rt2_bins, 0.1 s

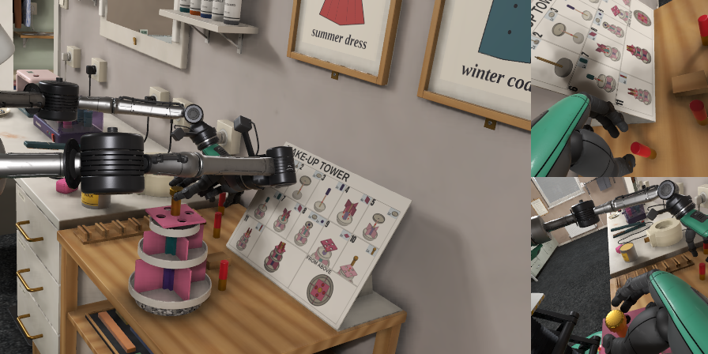R 520 -109 983, -83 16 -54, 19 98 0, 37, tips 15 21 124, 24 73 126, 6 73 125, -10 40 66, -21 39 59. L 714 171 845, 0 0 -100, -67 74 0, 29, tips 15 -25 125, 24 -69 125, 6 -69 125, -10 -40 66, -22 -39 60. Base. Camera 171 -1254 1432, 40 86 -32, 92 -38 11

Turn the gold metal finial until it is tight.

0 128 128 128 128 128 128 184 128 128 128 128 128 128 128 128 128 128 128 128 128 128 128 128 128 128 128 128 128 177 128 128 128 128 128 128 128 128 128 128 128 128 128 128 128 128 128 128
